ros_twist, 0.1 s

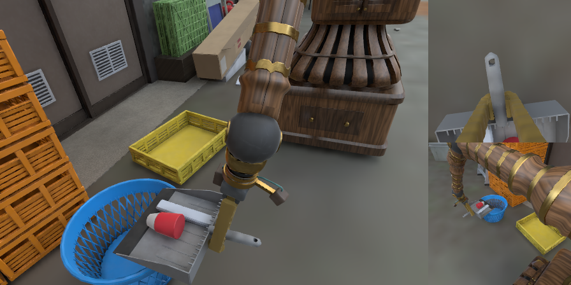R 1054 -202 261, 4 -25 -97, 100 4 3, 17. Camera 1401 -10 824, -73 -38 -57, -41 91 -8

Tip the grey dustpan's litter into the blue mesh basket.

twist: {linear: {x: 0.003, y: -0.025, z: 0.077}, angular: {x: 0.59, y: -0.04, z: 0.00}}
gripper: {position: 0.000}
